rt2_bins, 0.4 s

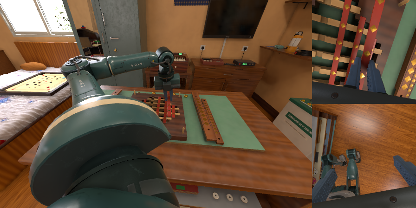R 350 -329 1141, 0 0 -100, 0 -100 0, 110. L 329 513 915, 20 7 -98, 87 -47 14, 13. Base. Head 66 35. Camera 65 81 1229, 34 75 -57, 91 -41 0

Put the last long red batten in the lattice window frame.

0 128 128 128 128 128 128 0 71 158 109 125 122 123 238 128 128 128 128 128
